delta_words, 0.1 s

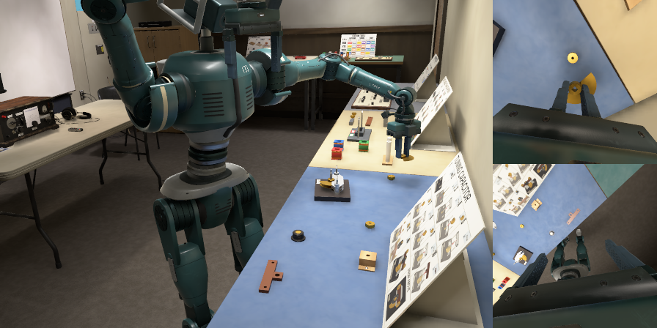R 13 121 925, 0 100 0, -76 0 -65, 110. L 541 521 1492, 1 100 -2, 94 -1 33, 23. Base. Camera 631, -1 34 94, 100 4 0

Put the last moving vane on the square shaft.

R right 0 tipaway 0 L left 15 up 10 away 6 cw 9 close 23 B500500500
